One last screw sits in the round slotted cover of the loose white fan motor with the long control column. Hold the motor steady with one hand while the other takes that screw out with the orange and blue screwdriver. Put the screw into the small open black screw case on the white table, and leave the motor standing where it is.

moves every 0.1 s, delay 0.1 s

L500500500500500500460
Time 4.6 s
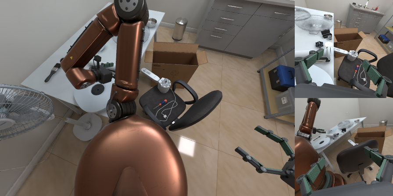C565 R602610258448538576584507554138e605649157 L456627362548555568581502442138e486545358

L493499495499501505460e501494494
L482497487497502512460e504485486
L468492474494504523460e514475472
L456486462491505532460e526475466
L452477452487507538460e541490474
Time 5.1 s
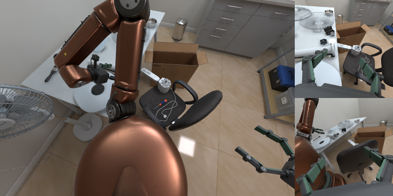C565 R602610258448538576584507554138e605649157 L449625356539566564578514439115e488541353

L454469446484507540460
L463462443480506540460
L473455441478505538466
L486449440476504536500
L498445441475503534500e555549506
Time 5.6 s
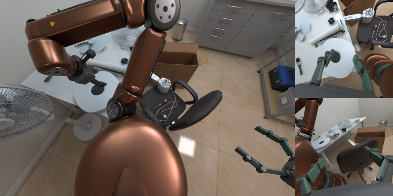C565 R602610258448538576584507554138e605649157 L431607328490592537552536423065e514546346

L512444443473501532500e549561513
L524444446472499530500e545567513
L539447449472496527500
L553451453472494525500
L566458458472492523500
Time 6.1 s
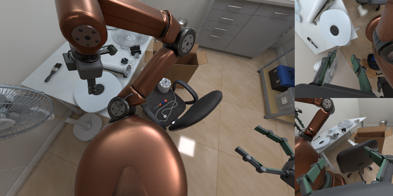C565 R602610258448538576584507554138e605649157 L441584306451587503539525411058e531569349

L576467465472489521500
L574478473476489517500e495578525
L564489481482489513500e454552553
L543497490489492507500e441524556
L521500497494495503500e458507535
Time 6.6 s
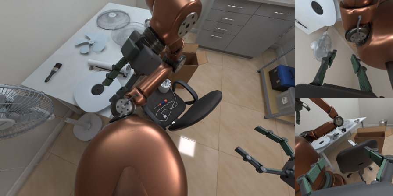C565 R602610258448538576584507554138e605649157 L473572292430562465549505413058e529605362

L507500499e482500513
hold
hold
hold
hold
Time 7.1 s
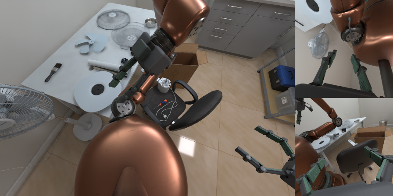C565 R602610258448538576584507554138e605649157 L475573292431561462550503413058e525605366

hold
L499500500
R499499500
hold
hold
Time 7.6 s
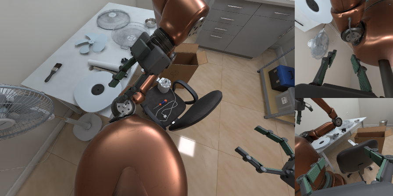C565 R602610258448538576584507554138e605649157 L475573292431561462550503414058e525605366

hold
L499500499
L500499498500499502500
L501498495499498505500e492504506
L504498492497497509500e484508511
L506497489496495512500e476511516
L510496485494493516500e469514519
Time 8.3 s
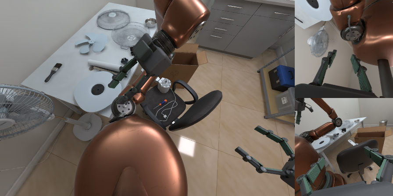C565 R602610258448538576584507554138e605649157 L476572290427555459552505415058e520607369

L515496482493490519500e462515521
L521497479491487522500e455517522
L529499478490484525500e448516522
L538502478488481527500e441513521
L546508478488478528500e435509520
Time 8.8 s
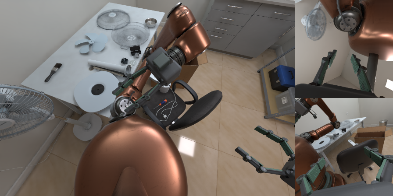C565 R602610258448538576584507554138e605649157 L485571281423523440563515424058e500615379

L555517481488474529500e431504516
L561526485489471530500e429498512
L564538490491468530500e428492508
L564550496494465529500e430484502
L561563503497464528500e434478498
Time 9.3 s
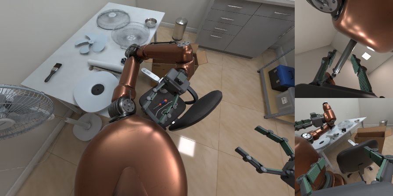C565 R602610258448538576584507554138e605649157 L511582274455479413579537451058e469614384

L554573510501464528500e437471495
L544582515504465527500e446465491
L532587520507467526500
L519588523510470525500
L507585524512473524500
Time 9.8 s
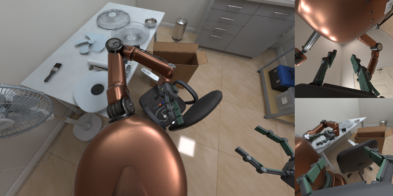C565 R601609258448538576584507554138e605649157 L532617280518475405570571494058e445601380

L496579524513477522500
L488571522513481520500
L483561520512485517500
L482549516510488515500
L484536513508492511500
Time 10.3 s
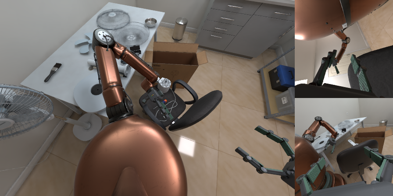C565 R601609258448538576584507554138e605649157 L530648290550500414543586525058e438588375

L488524508506495508500
L493512504
hold
hold
hold
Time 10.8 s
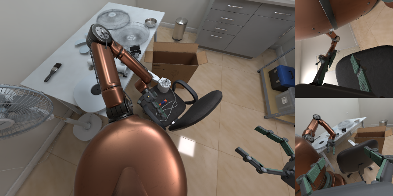C565 R601609258448538576584507554138e605649157 L525659294557513419531588536058e437582372

hold
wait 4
L502500501500499500500
L507503504501497500500
L515508512503494500500
L526514522505489500500
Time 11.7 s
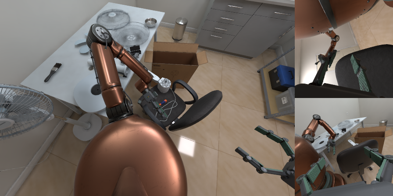C565 R601609258448538576584507554138e605649157 L526659294558514420530588537058e437583373

L537521533508485501500
L545529544510481502500
L549536553512478504500e505522509
L550544562514475507500e510523510
L550553568516474511500e515524512
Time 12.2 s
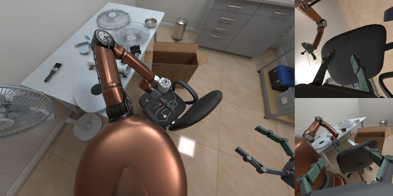C565 R601609258448538576584507554138e605649157 L544671312575525439516582554058e438590375

L545563572518475516500e519528512
L534566569518478520500e524526511
L523569566518481524500
L513568559517485528500
L504565552515489530500
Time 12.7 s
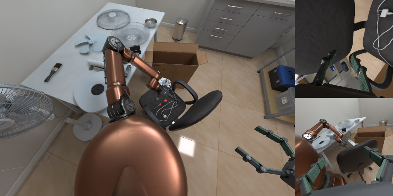C565 R602610258448538576584507554138e605649157 L561700342578559478474563573058e448602381

L495559544514492532500
L487551536513496533500e540511505
L482540528511499532500e540507503
L480529522509501530500e541502501
L480520516507502527500e537500500
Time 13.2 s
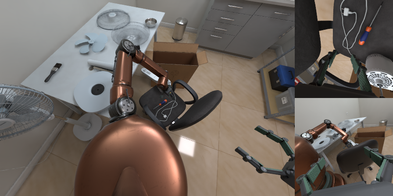C565 R602610258448538576584507554138e605649157 L557725361537593499445523580058e468609384

L482512512505503524500e533498499
L484505509504503520500e528498498
L487501507503502516500e522496498
L491499505502501511500e514497499
Le509499499
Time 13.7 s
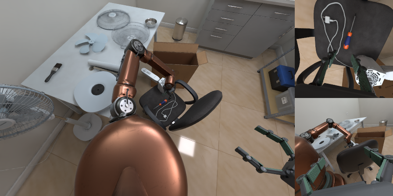C565 R602610258448538576584507554138e605649157 L550728365510599504444502583058e479608383

L498500501
hold
hold
hold
hold
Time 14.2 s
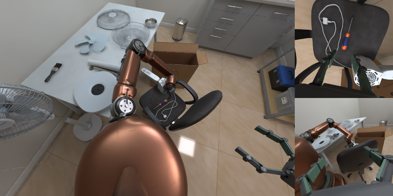C565 R602610258448538576584507554138e605649157 L549728365507600504444500583058e481607383

R499499502
R499498510502498498500
R499497522505497496500e505495514
R498495537508495494500e508491521
R496493550510494492500e511487528
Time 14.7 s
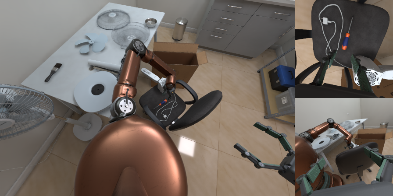C565 R601609265446536576582501557138e607648162 L549728365507600504444500583058e480607383

R493493562511492489500e512483538
R490494574513492486500e512479545
R485496583514491483500e511474550
R480500589514492479500e509470554
R477505593514492476500e506465556
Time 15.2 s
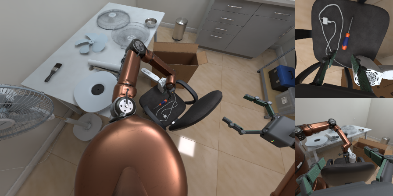C565 R597607294443534575572476565138e611640178 L549728365507600504444500583058e481607383

R474510594514492472500e502461557
R473515592514493469500e499458556
R475519587513494467500e495456553
R479522579512494465500e491456549
R484522570511494464500e488456545
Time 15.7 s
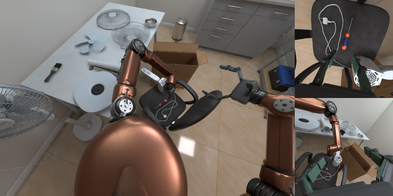C565 R586613335450543575542436564138e612622204 L549728365507600504444500583058e480607383

R488521561510495464500e486459540
R493518551508495466500e485463534
R498514541507496470500e486467528
R501510531506497475500e488473521
R502507523505498481500e490479515
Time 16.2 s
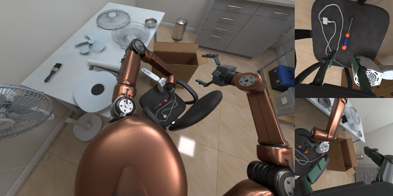C565 R582622362469555578494417556138e604603225 L549728365507600504444500583058e480607383

R502503514503498487500
hold
hold
R500500500
hold
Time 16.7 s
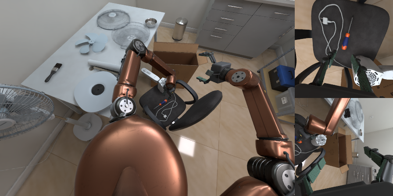C565 R583623366474556579483417553138e603600227 L550729365507600504444500583058e481608383

hold
hold
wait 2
R499499498
hold
hold
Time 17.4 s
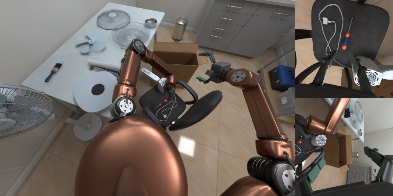C565 R583623365474556579483417553138e603600227 L550729365507600504444500583058e481608383

hold
R500500500500500499460 L499510499
R500500500500500500460 L497522498
R500500500500500500460 L495539498500501501500
R500500500500500500460 L494549498
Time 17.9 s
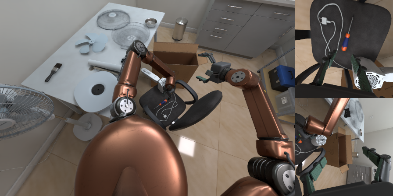C565 R583623366474556579483417553126e603599227 L549733365507600504444500583058e482610383

R500499500500500500460 L493556498
R500499499500500500460 L494557498
R500499499500500500460 L497551499e518533493
R500499499500500500460 L500542500
R500499500500500500460 L502531501
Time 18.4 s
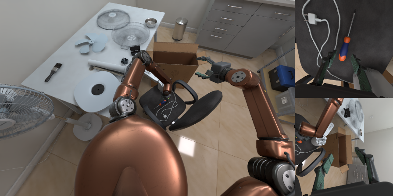C565 R583623365474556579483417553076e603599227 L547759364506600504445500583058e490627380

R499499499500500500461 L502524501
L501514501
hold
L500500501
L499499500500499500460
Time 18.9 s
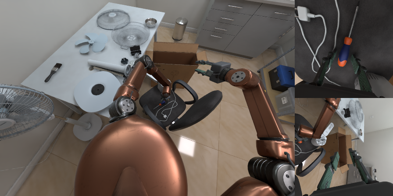C565 R582623365474556579483417553037e603599227 L548766365506600504445500583058e492632379

R500500500 L499500500500499500460
L500500500500500500460
L500500500501500500460
L500499500500500500460
L500499499500500500464
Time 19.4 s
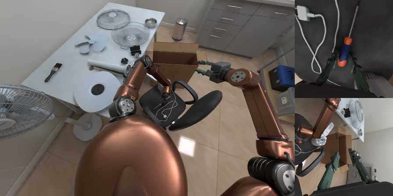C565 R583623365474556579483417553038e603599227 L548766365506600505444500583033e492632379

hold
hold
hold
hold
hold
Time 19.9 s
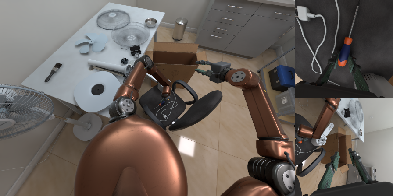C565 R582623365474556579483417553038e603599227 L548766365506600504444500583032e492632379

hold
L500487500
L500472500
L501453500
L500442499
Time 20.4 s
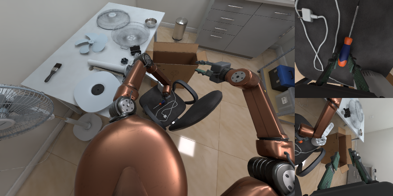C565 R582623365474556579483417553038e603599227 L548760365507600505444500583032e491629379

L500435499
L500433500
L500432500e480458503
L500433500500499501500
L499432500500496501500
